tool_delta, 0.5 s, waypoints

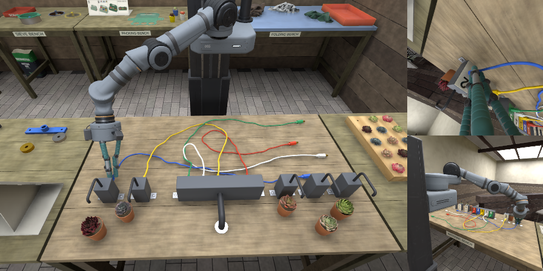R -344 665 431, 3 82 -57, -3 57 82, 13. Base. Camera 719, 0 72 69, 100 0 0

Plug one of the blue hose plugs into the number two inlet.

R496480517503500500487
